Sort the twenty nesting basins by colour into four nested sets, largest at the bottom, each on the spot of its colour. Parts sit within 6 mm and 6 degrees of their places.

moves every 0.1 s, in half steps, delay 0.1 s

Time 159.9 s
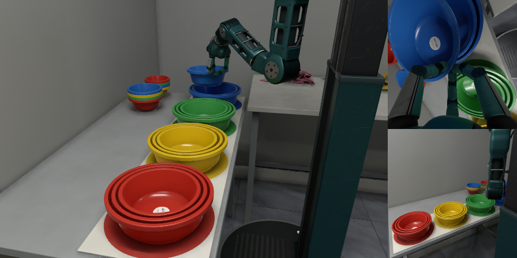C524 R524581580490594533523535409005t500482652i506504650m493504651e566554491

R527574521502508498500i491490493m506490495
R510564508i491490493m506490495
R502550500t500511495i493492495m505493496
R500536498t500504499i498497499m502497499
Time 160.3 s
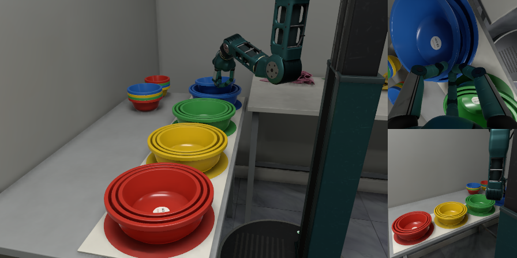C524 R528595583493594534520535408006t500482652i506504650m493504651e567554490

R498526500t500499500i501500500m499500500
R498512500i501501500m499501500
Rt500499499i502501500m498501500
R500500500t500499499i502501500m498501500
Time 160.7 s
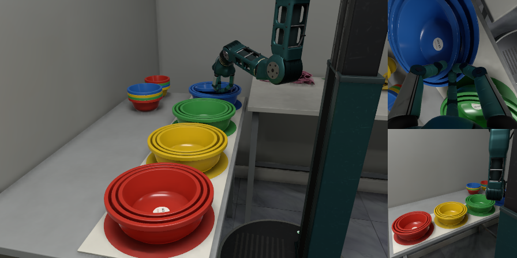C524 R527599583493594534520535409009t500479653i508504651m492505651e568554489

Rt500495499i507504500m493504500
Ri510506501m491505501
Rt500498500m492505501
Rt500502501i506503502
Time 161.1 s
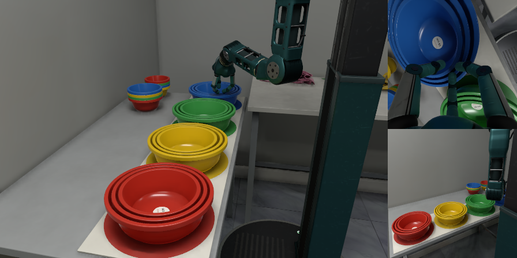C524 R527599583492594534520535409026t500474652i517510651m484509652e568554489

R498498498i503502501m496502500
R486482498498498500500
R470466497
R444462498494496498500
